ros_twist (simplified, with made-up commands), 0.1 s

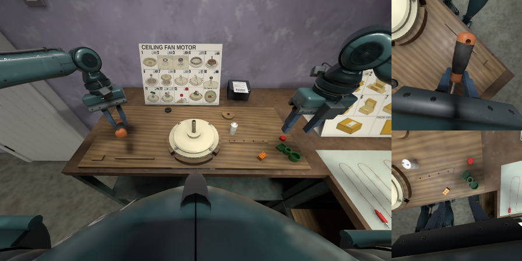R 371 -300 178, 0 0 -100, -1 -100 0, 55. L 450 279 120, -20 -12 -97, -48 88 -1, 26. Base. Head 0 48. Camera 108 0 461, 67 0 -74, 0 -100 0

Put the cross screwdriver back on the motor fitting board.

right_twist: {linear: {x: 0.000, y: 0.000, z: 0.000}, angular: {x: 0.00, y: 0.00, z: 0.00}}
right_gripper: {position: 0.055}
left_twist: {linear: {x: -0.022, y: 0.222, z: -0.105}, angular: {x: 0.19, y: -0.45, z: -0.87}}
left_gripper: {position: 0.001}
cmd_vel: {linear: {x: 0.000, y: 0.000}, angular: {z: 0.00}}
head: {pan: 0.00, tilt: 0.00}
